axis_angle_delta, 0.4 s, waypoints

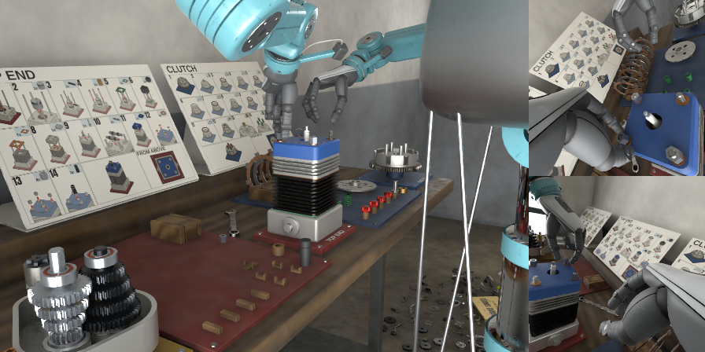R 515 -29 211, -32 39 -86, 52 84 19, 21, tips 15 29 125, 21 65 125, 4 65 125. L 429 156 203, 0 -1 -100, -95 32 0, 12, tips 15 -28 124, 15 -66 125, 7 -43 74. Base. Camera -312 704 340, 80 -55 -23, -57 -82 -1

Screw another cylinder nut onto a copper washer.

right position: 0.0 0.0 0.0; gripper: 2.1; thumb: 0.1 0.1 0.0; index: 0.0 0.0 0.0; middle: 0.0 0.0 0.0
left position: 0.2 0.0 0.1; rotation: 0.00 0.00 1.00 50.9; gripper: 1.2; thumb: 0.0 0.0 0.0; index: 0.0 0.0 0.0; middle: 0.0 0.0 0.0
base: 0.0 0.0 0.0
